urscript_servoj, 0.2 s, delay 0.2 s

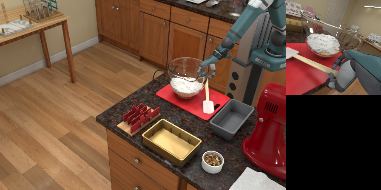R joints 100 22 122 -6 33, -7 -538 974, 29 -21 -93, -58 -81 0, 8, tips 18 28 107, 19 57 109, 6 45 62. Torso joints 641. Base. Camera 968 -1634 1915, -66 45 -60, 55 83 1
servoj([1.7513, 0.3778, 2.1297, -0.0993, 0.5679])
rq_move(234)
set_thumb([0.018, 0.028, 0.107])
set_index([0.019, 0.057, 0.109])
set_middle([0.006, 0.045, 0.062])
set_torso([0.641])
set_base([0.000, 0.000, 0.0000])

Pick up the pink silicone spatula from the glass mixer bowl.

servoj([1.7642, 0.1734, 2.1311, 0.1049, 0.5610])
rq_move(255)
set_thumb([0.017, 0.032, 0.104])
set_index([0.021, 0.045, 0.102])
set_middle([0.006, 0.045, 0.063])
set_base([0.000, 0.000, 0.0002])
